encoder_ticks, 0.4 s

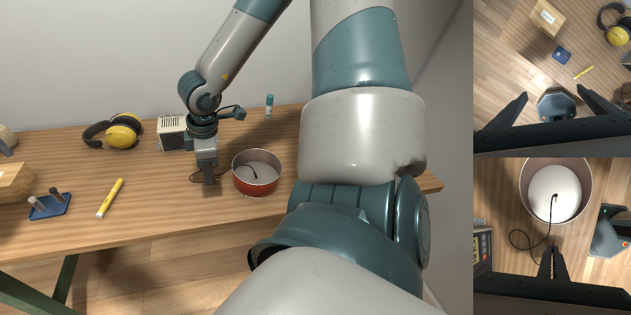R joints -32 132 6 138 -88 43 17, 397 -373 43, 1 0 -100, -70 71 0, 5. L joints 95 8 -66 83 92 -115 77, 602 -23 260, 0 0 -100, 0 -100 0, 128. Torso joints 608. Camera 101 -70 536, 40 -59 -70, -83 -56 0
1683,3546,2111,3614,1048,2534,2240,5,3132,2133,1300,2987,3096,735,2920,128,608

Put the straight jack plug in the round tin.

1699,3548,2112,3613,1075,2543,2221,0,3132,2133,1300,2987,3096,735,2920,128,608
